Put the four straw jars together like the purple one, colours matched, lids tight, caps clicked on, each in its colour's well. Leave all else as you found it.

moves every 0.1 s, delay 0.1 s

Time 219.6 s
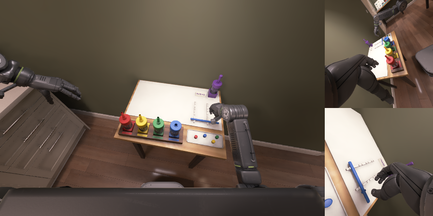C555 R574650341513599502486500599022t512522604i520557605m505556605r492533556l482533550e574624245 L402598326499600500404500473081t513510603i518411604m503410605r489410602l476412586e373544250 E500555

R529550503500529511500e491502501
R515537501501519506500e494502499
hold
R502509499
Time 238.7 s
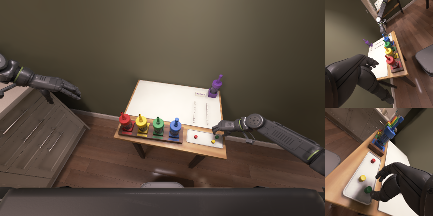C555 R580665320500600500407500536033t513517604i520563605m506562605r492534555l482533550e619587251 L402598326499600500404499473081t513510603i518411604m503410605r489410602l476412586e372544250 E500555

hold
hold
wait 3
R499499499
hold
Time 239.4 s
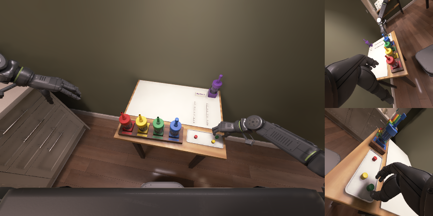C555 R581668320500600500407500536033t513517604i520563605m506562605r492534555l482533550e619588251 L402598326499600500404499473081t513510603i518411604m503410605r489410602l476412586e373544250 E500555

hold
hold
R500507499499501500500t500502500i500498500m500498500e497502504
R500514499t500504500i500496500m500496500
R500518499
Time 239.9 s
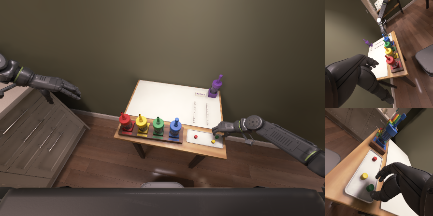C555 R581668320500600500407500537033t513517604i520562605m506562605r492534555l482533550e619588251 L402598326499600500404499473081t513510603i518411604m503410605r489410602l476412586e373544250 E500555

R500517499t500504500i500496500m500496500
Ri500496500m500496500
R500506498t500503500m500496500
Rt500503500i500496500m500496500
